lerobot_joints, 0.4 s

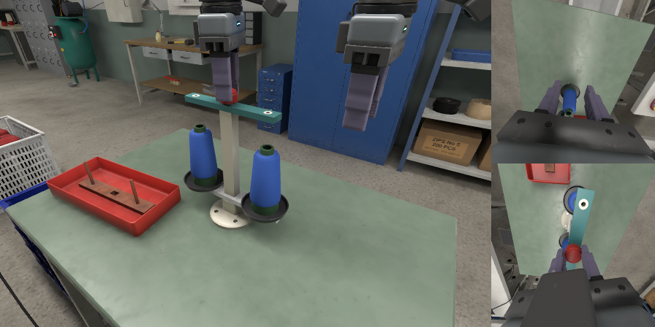R joints 27 -14 -16 64 -39 -95 137, 521 14 1035, 0 2 -100, -98 -20 0, 32. L joints 21 -2 8 78 -30 -100 -76, 546 243 1037, 0 0 -100, 99 -16 0, 46. Torso joints 683. Base. Camera 929 255 1171, -76 -38 -52, -45 90 -1
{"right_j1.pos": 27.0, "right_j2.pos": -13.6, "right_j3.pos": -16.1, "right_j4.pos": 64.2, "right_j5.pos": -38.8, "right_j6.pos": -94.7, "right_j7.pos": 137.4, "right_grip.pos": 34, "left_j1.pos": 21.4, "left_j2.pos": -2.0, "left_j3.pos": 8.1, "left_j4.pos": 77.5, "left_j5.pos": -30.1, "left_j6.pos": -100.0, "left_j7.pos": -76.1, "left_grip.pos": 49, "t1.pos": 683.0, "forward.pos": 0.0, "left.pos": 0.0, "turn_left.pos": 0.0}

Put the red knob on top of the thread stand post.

{"right_j1.pos": 26.7, "right_j2.pos": -13.8, "right_j3.pos": -15.7, "right_j4.pos": 64.2, "right_j5.pos": -40.1, "right_j6.pos": -94.5, "right_j7.pos": 142.0, "right_grip.pos": 47, "left_j1.pos": 21.4, "left_j2.pos": -2.0, "left_j3.pos": 8.1, "left_j4.pos": 77.6, "left_j5.pos": -30.1, "left_j6.pos": -100.1, "left_j7.pos": -76.1, "left_grip.pos": 49, "t1.pos": 682.3, "forward.pos": 0.1, "left.pos": 0.0, "turn_left.pos": 0.0}
